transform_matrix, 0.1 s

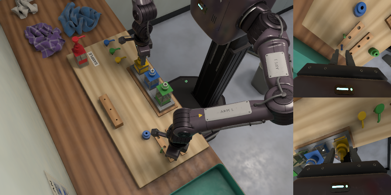R 378 -96 147, 0 0 -100, -25 -97 0, 47. L 484 351 115, 0 -1 -100, -79 -61 0, 22. Base. Camera 770 558 1168, -26 -40 -88, -86 50 3
right matrix: 0.968 -0.250 0.001 0.378 -0.250 -0.968 0.000 -0.096 0.001 0.000 -1.000 0.147; gripper: 0.047
left matrix: 0.610 -0.793 -0.002 0.484 -0.793 -0.610 -0.005 0.351 0.003 0.005 -1.000 0.115; gripper: 0.022
base: 0.000 0.000 0.000

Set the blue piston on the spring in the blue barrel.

right matrix: 0.968 -0.251 0.001 0.378 -0.251 -0.968 0.000 -0.096 0.001 0.000 -1.000 0.147; gripper: 0.032
